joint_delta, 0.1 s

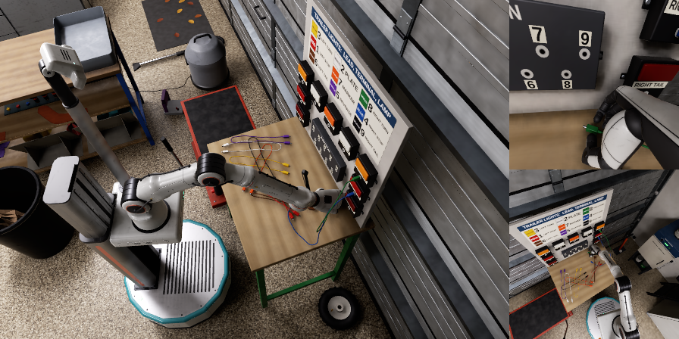R joints 1 56 77 -96 -20 130, 857 103 -1, 8 46 -88, 99 -15 1, 15, tips 24 41 155, 25 91 156, 9 61 105, -14 57 94, -30 56 84. Torso joints 578. Base. Camera 557 -707 1564, -2 53 -85, 100 -5 -5

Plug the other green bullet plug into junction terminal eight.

R501504494474494527493t500505500i500495500m500500500r500500500l500500500 B500500500
